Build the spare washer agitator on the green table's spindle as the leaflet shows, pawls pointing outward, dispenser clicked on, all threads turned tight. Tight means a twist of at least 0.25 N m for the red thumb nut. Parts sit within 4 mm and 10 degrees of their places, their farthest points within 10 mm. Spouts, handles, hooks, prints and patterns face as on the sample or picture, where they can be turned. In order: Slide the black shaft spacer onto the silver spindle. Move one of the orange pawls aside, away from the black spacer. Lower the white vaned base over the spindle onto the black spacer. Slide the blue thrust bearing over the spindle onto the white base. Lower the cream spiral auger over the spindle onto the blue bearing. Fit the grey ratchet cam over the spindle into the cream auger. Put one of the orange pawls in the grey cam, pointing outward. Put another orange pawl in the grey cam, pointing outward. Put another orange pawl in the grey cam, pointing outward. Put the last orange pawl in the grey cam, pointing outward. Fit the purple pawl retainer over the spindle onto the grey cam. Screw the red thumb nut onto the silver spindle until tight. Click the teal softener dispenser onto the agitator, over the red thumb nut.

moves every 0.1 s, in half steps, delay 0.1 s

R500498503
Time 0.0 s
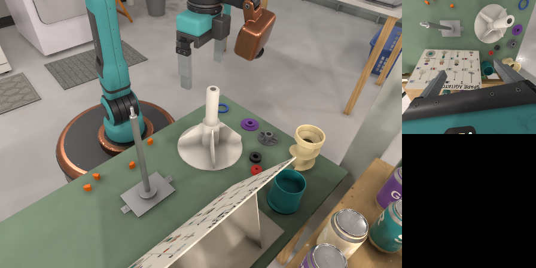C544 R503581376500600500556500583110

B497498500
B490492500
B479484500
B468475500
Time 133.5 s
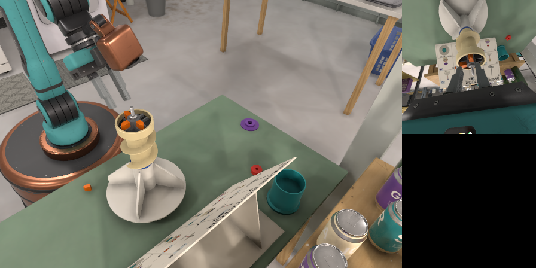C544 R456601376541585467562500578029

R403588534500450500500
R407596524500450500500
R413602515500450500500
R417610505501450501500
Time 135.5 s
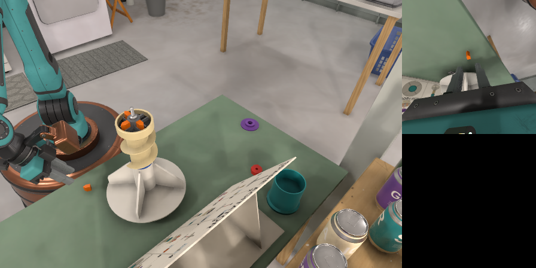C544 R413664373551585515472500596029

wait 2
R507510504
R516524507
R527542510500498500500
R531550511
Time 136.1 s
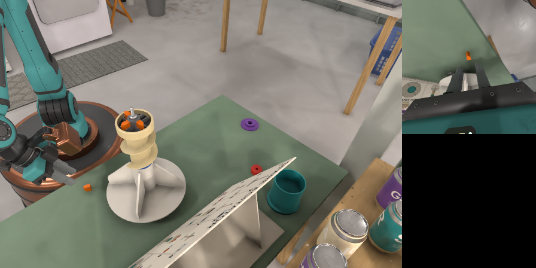C544 R414666373551585514473500596029

R531548511
R527540510500498500500
R520532508
R516526507
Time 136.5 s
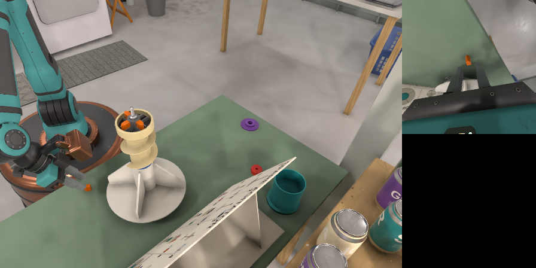C544 R419674375551585515471500596029

R511518506
R510512504
hold
R503502503
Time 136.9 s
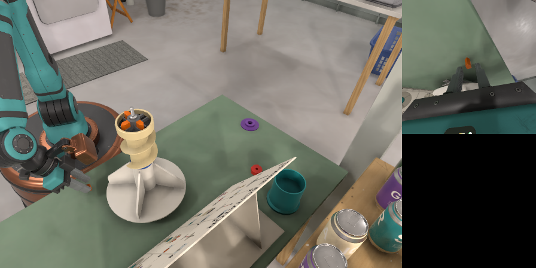C544 R421677375551585516471500596029

hold
R500498503500500500497
R500498503500500500496
hold
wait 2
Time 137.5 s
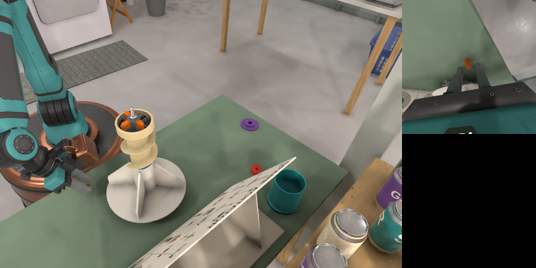C544 R421677376551585516471500596029

R499498501499500501497
hold
R499496501500500500497
hold
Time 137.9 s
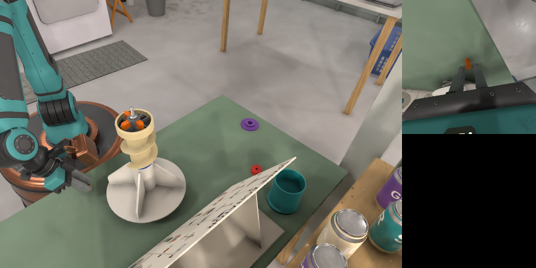C544 R421678376550585515471500596022

R500496503500500500497
R500498503
R500498503500500500497
hold
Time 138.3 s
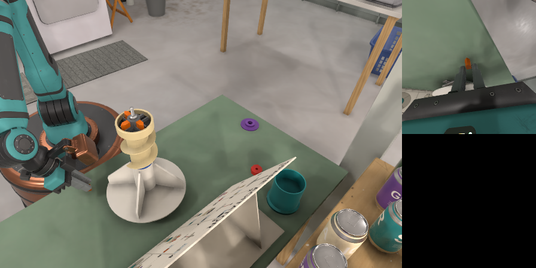C544 R421677376551585516471500596016

R500498500500500500497
hold
hold
hold
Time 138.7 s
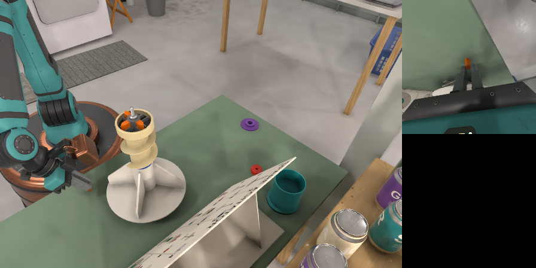C544 R421677375551585516471500596011

hold
R500478503
R500456503499502499500
R503426506499512499500
R504406510500526500500
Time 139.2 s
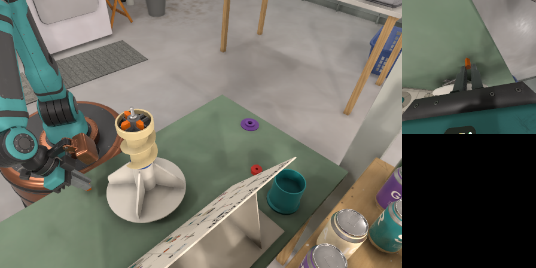C544 R421676375551585516471500596011

R507398513500538500500
R509400514500546500500
R512408514500550500500
R512414514499552499500
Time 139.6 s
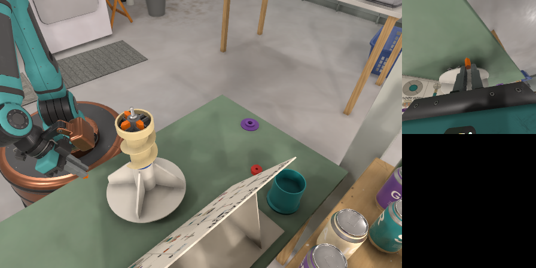C544 R422662377552585507487500599011

R512420514499552499500
R509422514499552499500
R509424514500552500500
R509424514500552500500
